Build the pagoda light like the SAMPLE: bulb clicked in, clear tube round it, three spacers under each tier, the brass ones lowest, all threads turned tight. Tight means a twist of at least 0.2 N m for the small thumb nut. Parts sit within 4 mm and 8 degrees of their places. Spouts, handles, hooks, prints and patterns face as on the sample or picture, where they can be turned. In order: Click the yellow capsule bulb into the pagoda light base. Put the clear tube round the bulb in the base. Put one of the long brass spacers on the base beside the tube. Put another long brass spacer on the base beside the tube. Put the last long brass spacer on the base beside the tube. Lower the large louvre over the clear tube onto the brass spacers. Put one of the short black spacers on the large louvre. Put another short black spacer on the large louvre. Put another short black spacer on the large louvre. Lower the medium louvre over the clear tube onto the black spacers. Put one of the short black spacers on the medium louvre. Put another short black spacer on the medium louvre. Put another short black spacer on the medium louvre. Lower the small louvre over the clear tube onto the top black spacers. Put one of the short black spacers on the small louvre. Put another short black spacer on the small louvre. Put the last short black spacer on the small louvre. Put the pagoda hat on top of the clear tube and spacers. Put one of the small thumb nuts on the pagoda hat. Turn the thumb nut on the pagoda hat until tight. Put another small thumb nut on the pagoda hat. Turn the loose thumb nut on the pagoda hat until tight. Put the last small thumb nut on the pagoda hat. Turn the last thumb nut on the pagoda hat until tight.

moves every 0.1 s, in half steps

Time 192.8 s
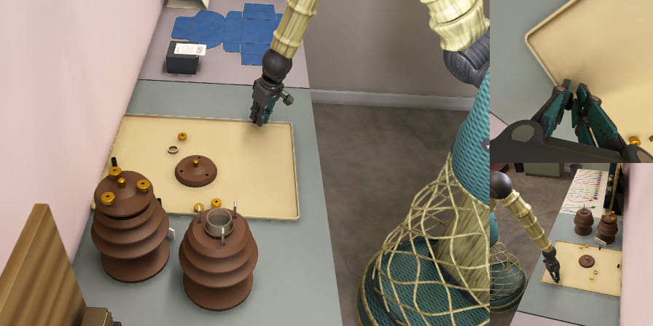C544 R524728546485598515429500430013e577561545

R498414469502488500500
R495408450502482500500
R494416434500478500500
R490424421500476498500
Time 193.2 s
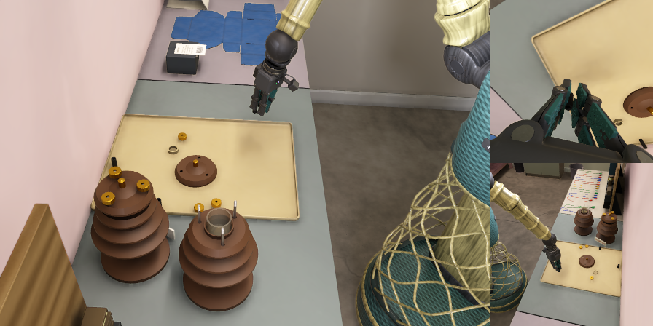C544 R522709534482598513440500420013e590552554

R490432415500474498500
R488438410498472500500
R487440406498470500500
R488444404498468500500
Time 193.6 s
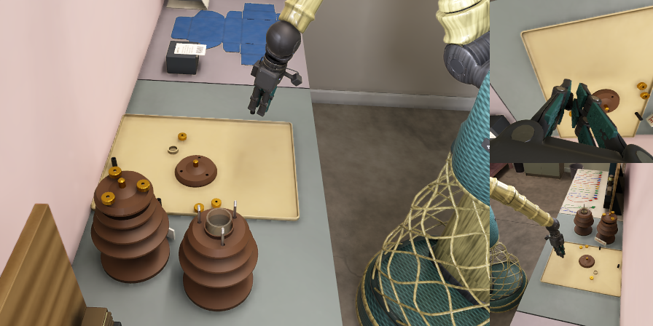C544 R520695514480598509458500409013e595550557

R488450402500468500500
R488454402500468500500
R487454398498468500500
R487458398498466500500
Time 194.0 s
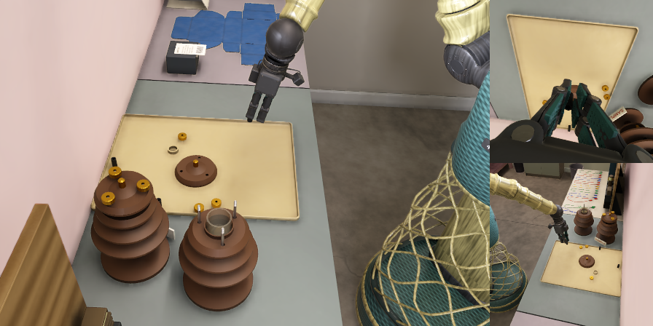C544 R517685492479598504481500402013e594550555

R487458398498466502500e475516491
R487462396498466502500
R487464398498466500500
R487466396498466500500
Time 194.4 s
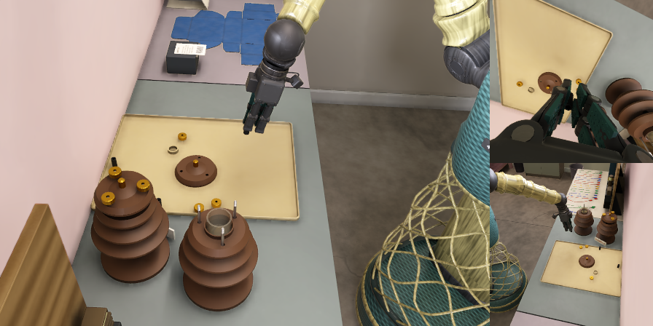C544 R514676470478598499507500400013e588553551

R487468396500468500500
R487470394500470500500
R488470392498470500500
R486472392498470502500
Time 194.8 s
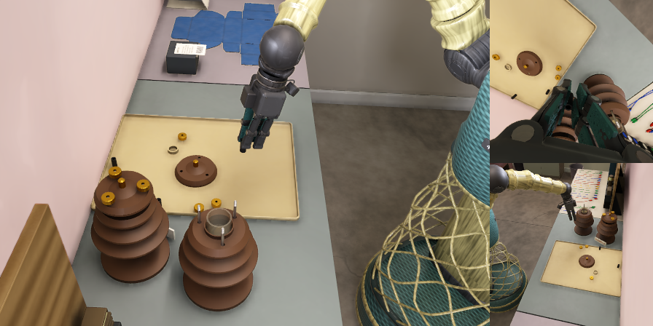C544 R511669447479598494530501405013e581557541

R485476395498472502500
R487480394498474500500
R488484392500476500500
R487494394500480502500
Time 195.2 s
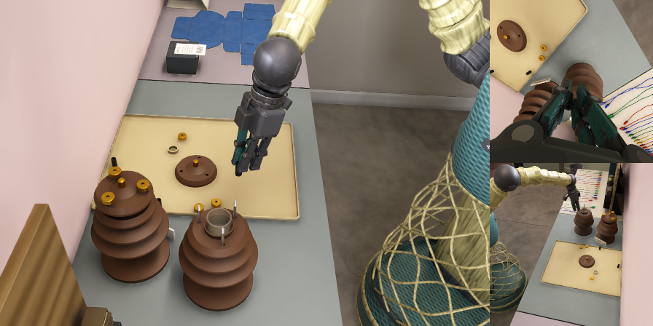C544 R508665423481598490548501412013e574562527

R488502402498484502500
R493514438498490502500
R497522475
R499516496
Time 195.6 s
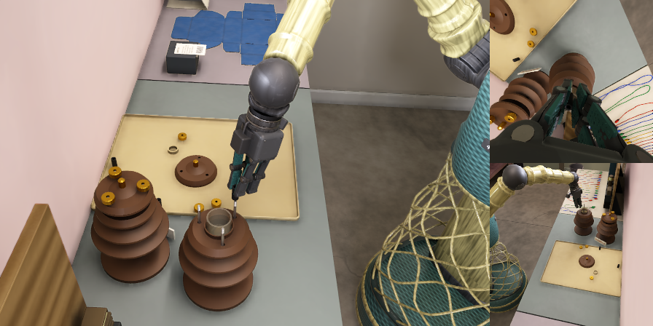C544 R507669412481597489553500415013e571566516

R500508500
hold
hold
hold
hold
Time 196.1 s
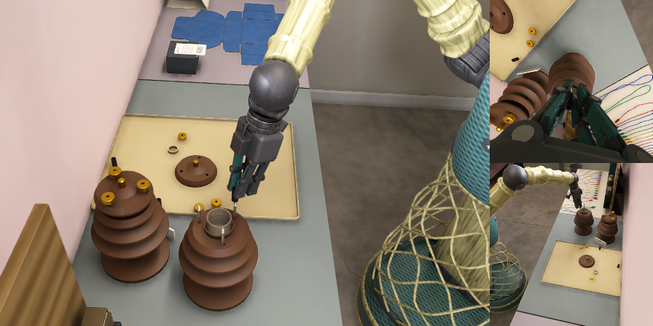C544 R507669412481597488553500415013e570567516

R502504500
R502508500500500498500
R502510500
R500508500
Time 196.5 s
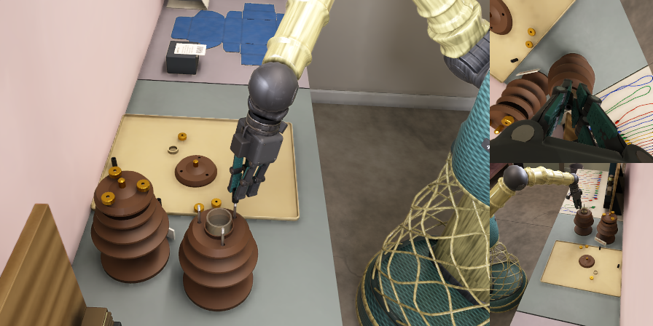C544 R507671412482598489553500415013e570567516

R502506500
R502506498
R500506498
R500508500
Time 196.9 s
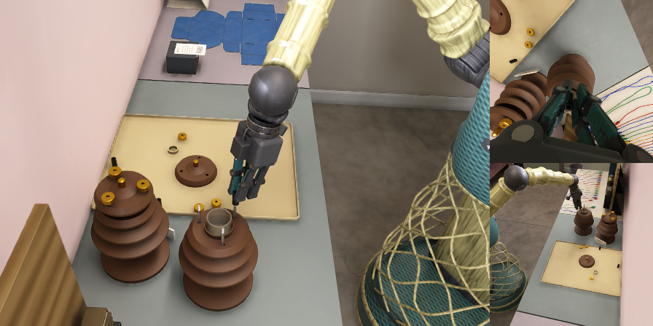C544 R507672412482598489553500415013e569568515

hold
hold
hold
R500508498
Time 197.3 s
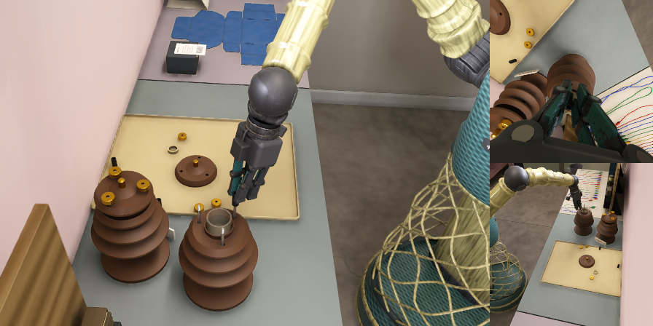C544 R507673412482598489553500415013e569568515

R500520498
R500538500
R502548500
R500542500
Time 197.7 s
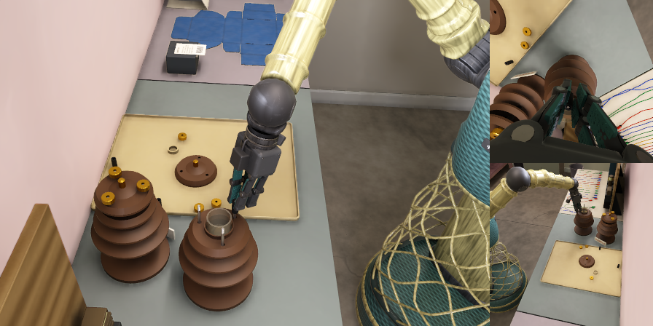C544 R507680412482598489553500415013e567570513

R500526500
R502510500
hold
R500502498
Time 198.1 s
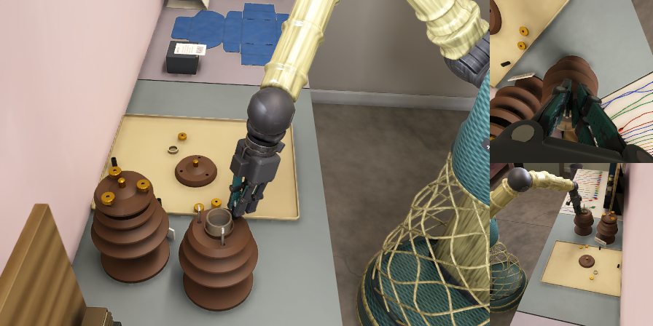C544 R507684412481598488553500415013e567571512

hold
R500502498500500500511
hold
hold
